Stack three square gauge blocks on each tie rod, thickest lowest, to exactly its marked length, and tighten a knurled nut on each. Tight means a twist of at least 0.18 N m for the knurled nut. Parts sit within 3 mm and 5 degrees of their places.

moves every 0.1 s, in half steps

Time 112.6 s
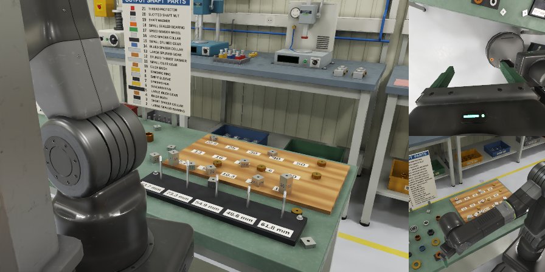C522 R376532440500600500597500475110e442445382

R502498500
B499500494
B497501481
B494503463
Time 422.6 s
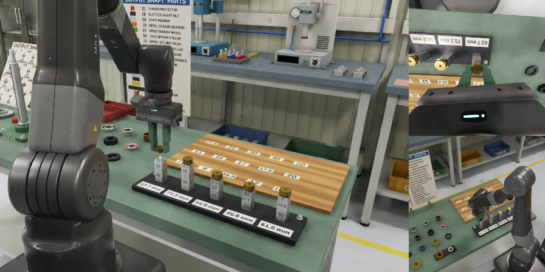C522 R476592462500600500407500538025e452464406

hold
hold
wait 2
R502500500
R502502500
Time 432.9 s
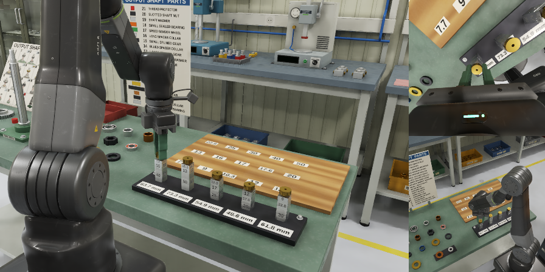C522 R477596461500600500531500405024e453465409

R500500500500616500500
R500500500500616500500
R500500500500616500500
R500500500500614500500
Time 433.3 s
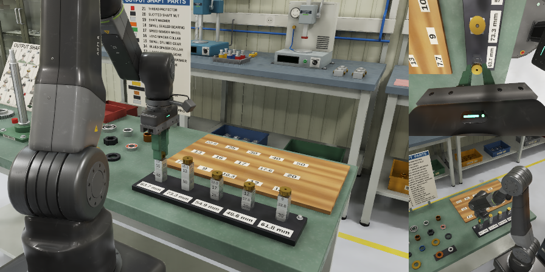C522 R477596461500600500448500414024e453465409

R500500500500614500500
R500500500500616500500
R500500500500608500500
R500500500500568500500
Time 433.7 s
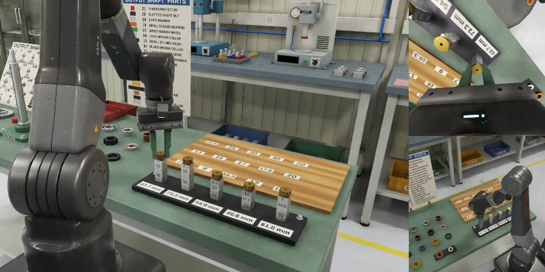C522 R477597461500600500402500480024e453465409

R500500500500526500500
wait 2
R500500500500498500514
R500500500500498500509
hold
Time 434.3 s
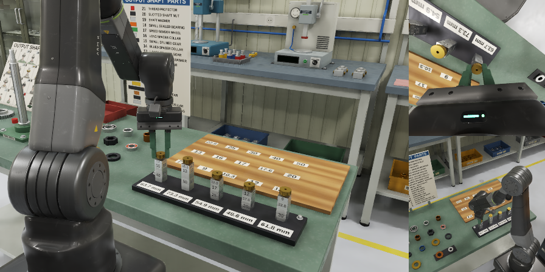C522 R477597461500600500400500492024e452465409

hold
hold
hold
R500498498500492500500
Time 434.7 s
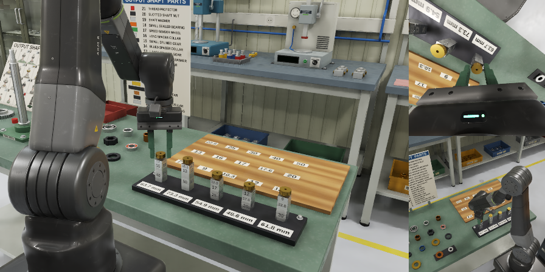C522 R477597461500600500400500491033e452465409

R500498498500454500500
R500498498500410500500
R500500500500390500500
R500500500500386500500
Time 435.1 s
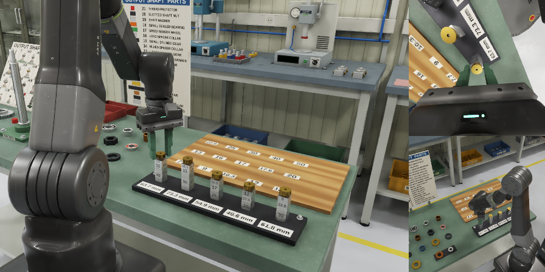C522 R477596461500600500419500441033e452465409

R500500498500386500500
R500498498500386500500
R500498498500386500500
R502500500500386500500
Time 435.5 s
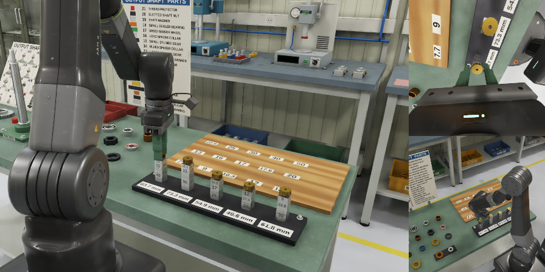C522 R477596461500600500491500400033e452465409

R501500498500386500500
R500500498500386500500
R500498498500386500500
R500498500500386500500
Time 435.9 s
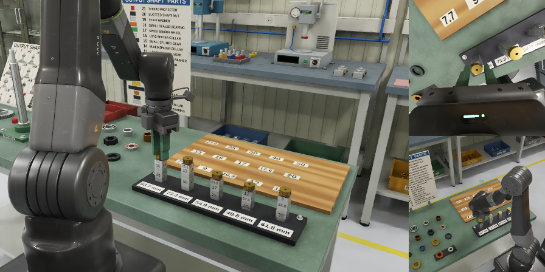C522 R477597461500600500568500427033e452465409

R500500500500386500500
R500500498500384500500
R500500498500384500500
R500498498500386500500
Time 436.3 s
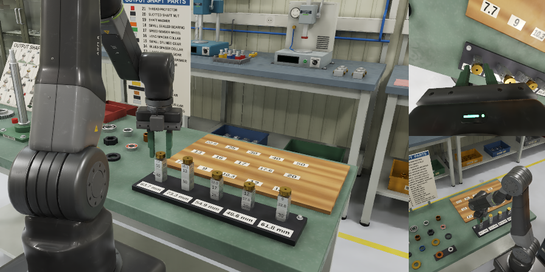C522 R477597461500600500600500503033e453465409

R500498500500386500500
R500500500500386500500
R501500498500386500500
R501500498500386500500
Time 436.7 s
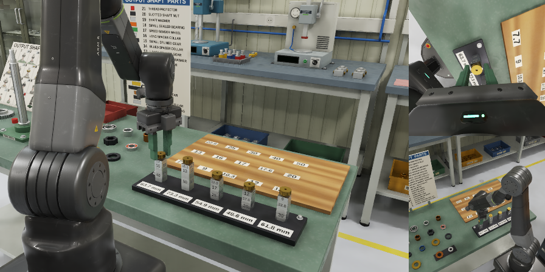C522 R477597461500600500564500577033e453465409

R500498498500386500500
R500498500500386500500
R500498500502386500500
R500500500502386500500
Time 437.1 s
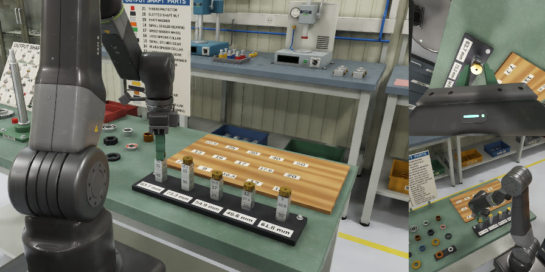C522 R477596461500600500485500599033e453465409

R500500498500386500500
R500500498500394500468
R500500498500432500500
hold
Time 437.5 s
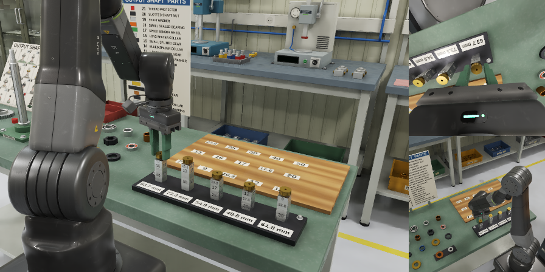C522 R477597461500600500424500565033e452465409

R500498500500496500500
hold
R500498500
R500498500500508500500
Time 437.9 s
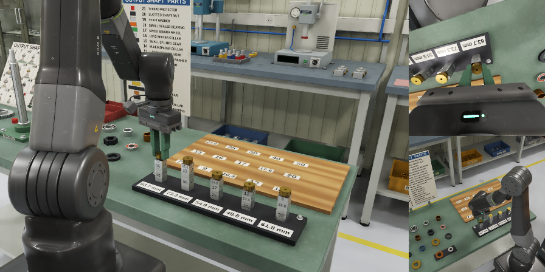C522 R477597461500600500423500564024e452465409

R500498500500548500500
R500498500500590500500
R500498500500610500500
R500498500500614500500
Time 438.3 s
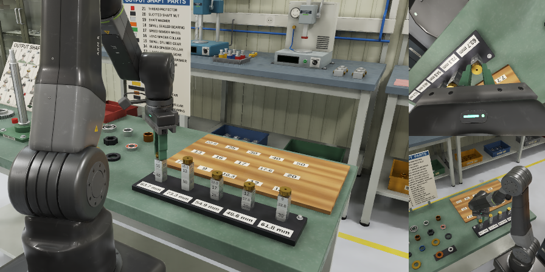C522 R477597461500600500468500595024e453465409

R500498500500614500500
R500498500500614500500
R500498500500614500500
R500498500500614498500
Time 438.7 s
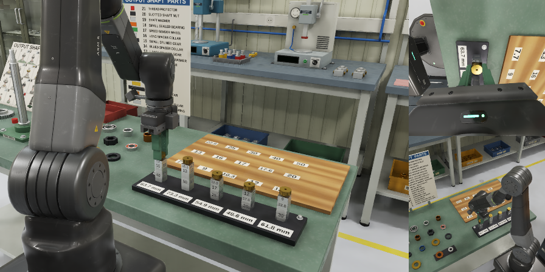C522 R477597461500600500549500587024e453465409

R500498500500614498500
R500498500500614500500
R500498500500614500500
R500498500500614500500
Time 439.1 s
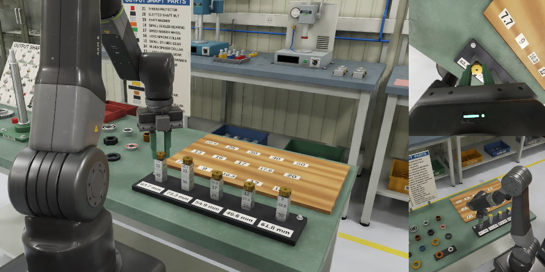C522 R477597461500600500598500521024e453465410

R500498500500616500500
R500498500500616500500
R500498500500614500500
R500498500500614500500
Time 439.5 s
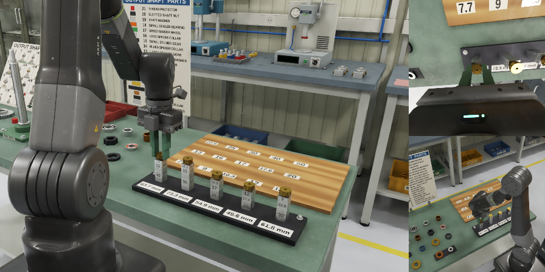C522 R477597461500600500580500440024e453465410

R500498500500614498500
R500498500500614498500
R500498500500614500500
R500498500500614500500
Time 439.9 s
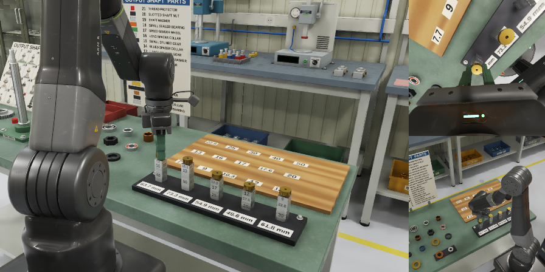C522 R477597461500600500509500400024e453465410

R500498500500614500500
R500498500500614500500
R500498500500614500500
R500498500500614500500
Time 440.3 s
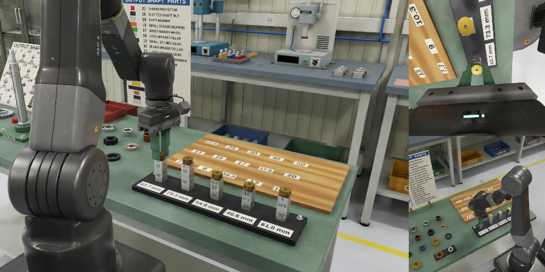C522 R477597461500600500431500427024e453465410

R500498500500616500500
R500498500500608500500
R500498500500568500500
hold
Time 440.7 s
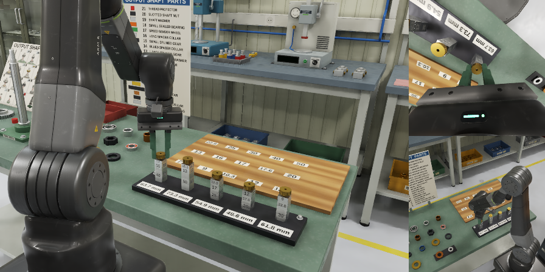C522 R477597461500600500401500490024e453465409

hold
hold
R500498500500500500515
R500498500500500500509
hold
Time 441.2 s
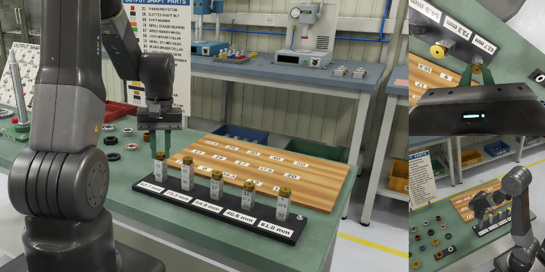C522 R477597461500600500400500492026e453465409

hold
R500500498
hold
hold
hold
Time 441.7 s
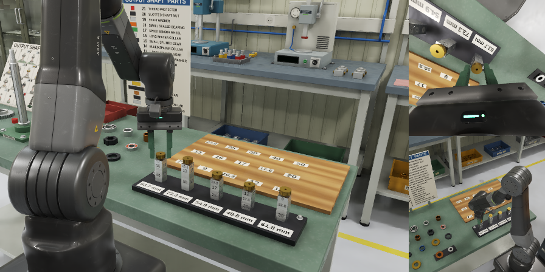C522 R477597461500600500400500492033e453465410

R500500498500474500500
R500498498500430500500
R500498498500398500500
R500498500500386500500
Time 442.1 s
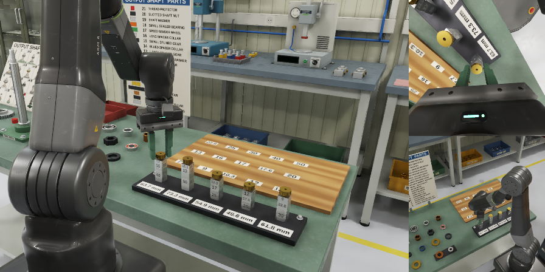C522 R477597461500600500413500450033e452465409

R500500500500386500500
R501500498500386500500
R501500498500386500500
R500498498500386500500
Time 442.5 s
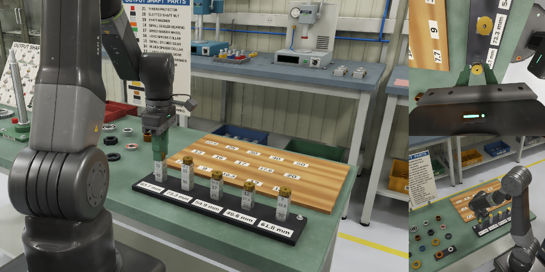C522 R477597461500600500480500402033e453465410

R500498500500386500500
R500500498500386500500
R500500498500386500500
R500500498500386500500
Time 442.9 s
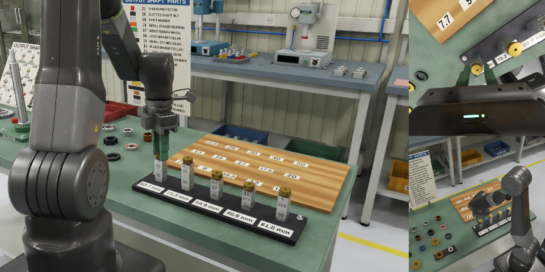C522 R477597461500600500560500420033e452465409

R500498500500386500500
R500498500500386500500
R500500498500386500500
R501500498500386500500
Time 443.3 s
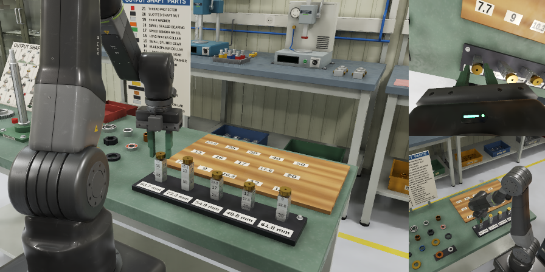C522 R477597461500600500600500492033e452465409

R501500498500384500500
R500498500500384500500
R500498500500386500500
R500500498500386500500
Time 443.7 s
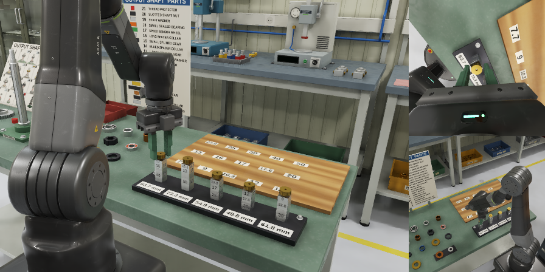C522 R477597461500600500572500570033e453465409

R500500498500386500500
R500500498500386500500
R500498500500386500500
R500498500500386500500
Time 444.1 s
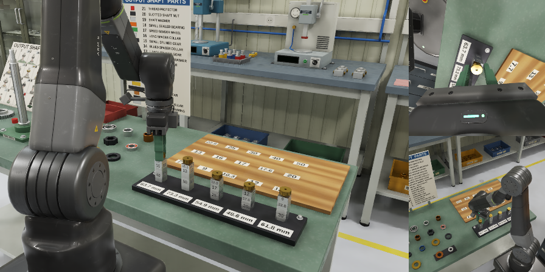C522 R477597461500600500496500600033e453465410

R500500500500386500500
R500500498500386500500
R500498498502412500468
R500498498502456500500
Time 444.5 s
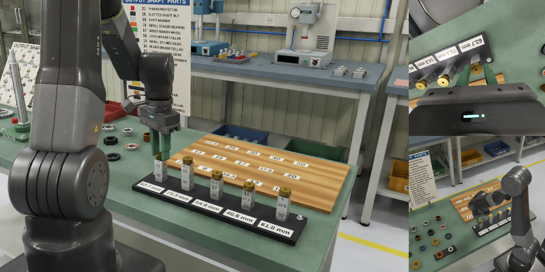C522 R477597461500600500427500568033e452465410

R500500498500488500500
hold
R500500500
hold
R500500500500526500500
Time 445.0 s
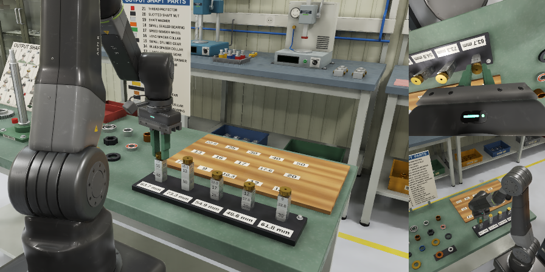C522 R477597461500600500423500564024e452465409

R500500500500570500500
R500500500500602500500
R500500500500612500500
R500500500500614500500
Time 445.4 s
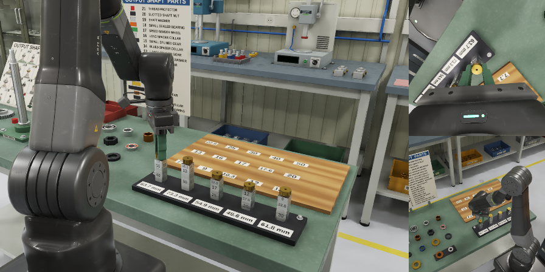C522 R477597461500600500478500597024e452465410

R500500500500616500500
R500500500500614500500
R500500500500614500500
R500500500500614500500
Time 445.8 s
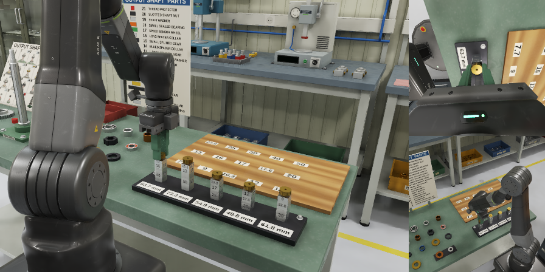C522 R477597461500600500558500581024e453465410

R500500500500614500500
R500500500500614500500
R500500500500614500500
R500500500500614500500
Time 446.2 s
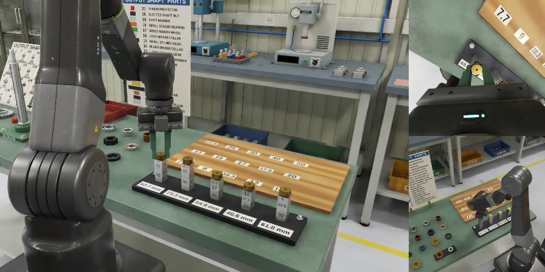C522 R477597461500600500599500511024e453465410

R500500500500616500500
R500500500500616498500
R500500500500614498500
R500500500500614500500
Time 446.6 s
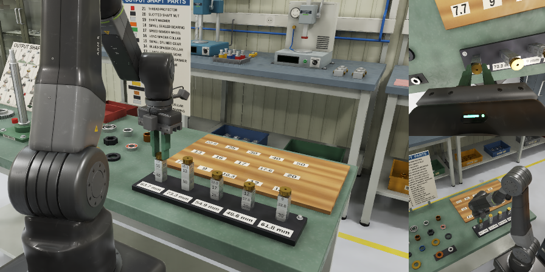C522 R477597461500600500574500432024e453465410

R500500500500614500500
R500500500500614500500
R500500500500614500500
R500500500500614500500
